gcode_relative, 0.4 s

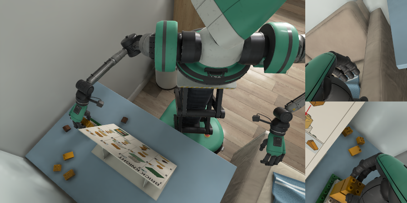R 236 -607 826, -1 -1 -100, 86 -51 0, 26, tips 16 26 124, 24 66 125, 6 67 125, -10 43 56, -22 42 51. L 352 269 814, 16 -3 -99, -98 9 -17, 46, tips 15 -17 124, 21 -77 125, 4 -78 125, -12 -78 122, -27 -80 109. Base. Camera 591 -195 1782, -46 -7 -89, -7 100 -4

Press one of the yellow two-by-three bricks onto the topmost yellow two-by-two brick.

T1 G91 G1 X-0.5 Y0.6 Z-8.2 A0.0 B0.0 C0.0 S10.6
T2 G91 G1 X0.0 Y0.0 Z0.0 A0.0 B0.0 C0.0 S45.8
